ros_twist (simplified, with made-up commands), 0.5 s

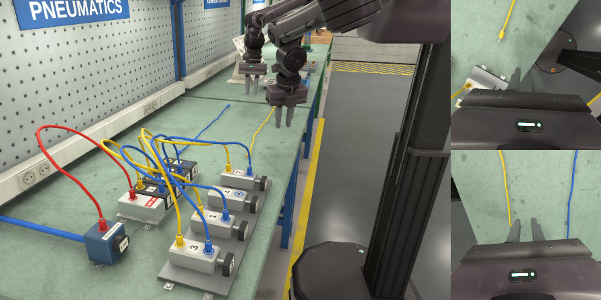R 473 -291 134, 2 16 -99, 98 -22 -1, 22. L 359 110 151, 2 -16 -99, -96 -29 2, 22. Base. Camera 428 1058 510, 10 -89 -43, -99 -11 0

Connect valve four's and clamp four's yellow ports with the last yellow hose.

right_twist: {linear: {x: -0.001, y: -0.001, z: 0.000}, angular: {x: 0.00, y: 0.00, z: 0.00}}
right_gripper: {position: 0.022}
left_twist: {linear: {x: -0.001, y: -0.001, z: 0.000}, angular: {x: 0.00, y: 0.00, z: 0.00}}
left_gripper: {position: 0.022}
cmd_vel: {linear: {x: -0.112, y: -0.096}, angular: {z: -0.461}}
